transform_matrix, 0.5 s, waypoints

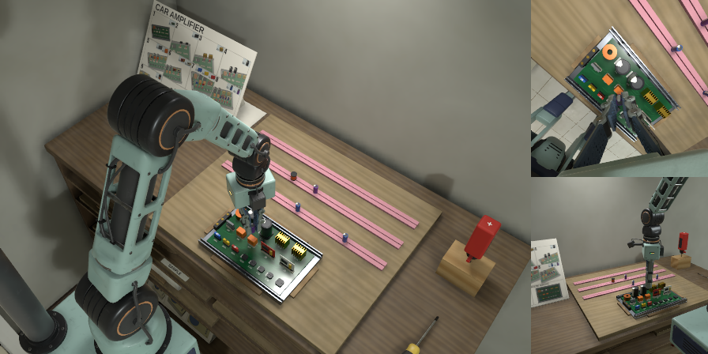R 408 19 118, 1 0 -100, 88 -48 0, 11. Base. Camera -132 -469 1170, 49 41 -77, 63 -77 0
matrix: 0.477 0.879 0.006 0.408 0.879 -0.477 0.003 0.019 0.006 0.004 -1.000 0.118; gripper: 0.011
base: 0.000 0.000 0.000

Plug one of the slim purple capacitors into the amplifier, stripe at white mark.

matrix: 0.011 1.000 -0.003 0.365 1.000 -0.011 -0.002 -0.018 -0.002 -0.003 -1.000 0.082; gripper: 0.000
